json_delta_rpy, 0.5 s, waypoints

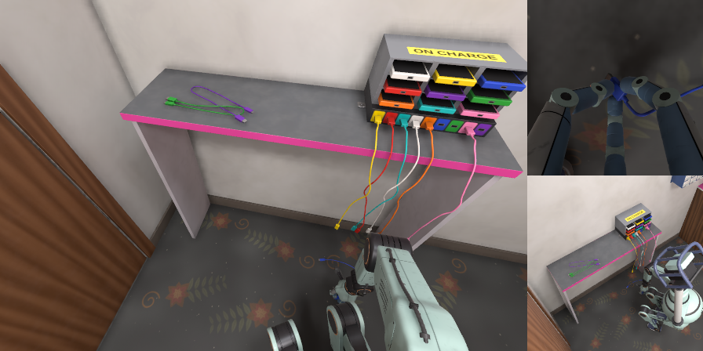R 274 -212 57, 4 11 -99, -41 -90 -12, 11, tips 0 -10 147, 13 8 149, -13 8 150. Base. Head -15 50. Camera 98 190 1253, 62 -17 -77, -26 -97 0

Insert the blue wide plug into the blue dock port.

{"arm": {"position": {"x": 0.3, "y": -0.2, "z": -0.1}, "rotation": {"roll": -0.3, "pitch": 0.0, "yaw": 0.0}, "grip": 0.00, "thumb": {"thumb_x": 0.0, "thumb_y": 0.1, "thumb_z": 0.0}, "index": {"index_x": -21.9, "index_y": -2.2, "index_z": -10.8}, "middle": {"middle_x": 21.7, "middle_y": -1.7, "middle_z": -10.1}}, "base": {"forward": -20.3, "left": 7.1, "turn_left": 0.0}}
